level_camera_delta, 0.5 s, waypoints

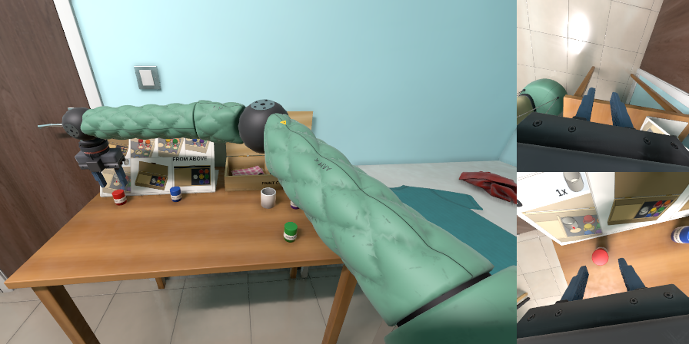R -477 354 609, -2 98 17, 100 0 10, 55. L -706 283 430, -1 100 0, -5 0 100, 29. Base. Camera 1245, 0 45 89, 100 -1 0

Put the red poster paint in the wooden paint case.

R495544512 L500500500 B500500500
